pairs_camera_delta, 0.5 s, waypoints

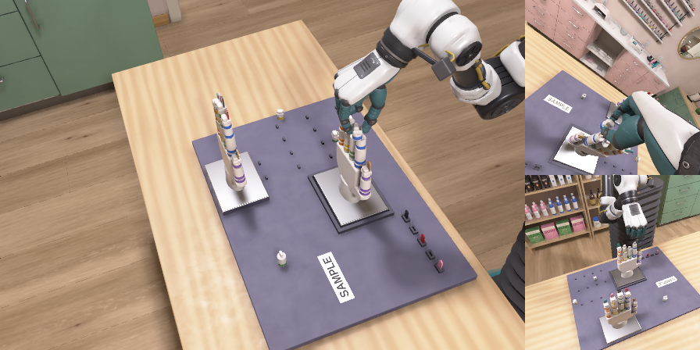R 166 -86 935, 5 64 76, -96 24 -14, 3, tips 21 34 124, 16 58 125, 7 45 63, -10 43 56, -22 42 51. Base. Camera 1783, -9 -64 -76

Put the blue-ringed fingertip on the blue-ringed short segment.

position x=+10 y=-10 z=+7 rotation rx=-0.1 ry=+0.2 rz=-0.4 grip=-3 thumb thumb_x=-2 thumb_y=+19 thumb_z=-7 index index_x=+4 index_y=-19 index_z=-8 middle middle_x=+0 middle_y=+0 middle_z=+0 ring ring_x=+0 ring_y=+0 ring_z=+0 little little_x=+1 little_y=-1 little_z=+2 | base forward=+0 left=+0 turn_left=+0.0
